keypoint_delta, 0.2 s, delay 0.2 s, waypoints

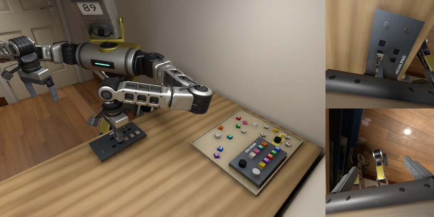R -497 425 663, 0 100 0, -95 0 32, 110. L -168 510 510, 0 100 0, -65 0 76, 14. Base. Camera 563, 0 59 80, 100 0 0

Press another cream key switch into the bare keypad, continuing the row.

R501500500 L502508500504500495496500505 B500500500
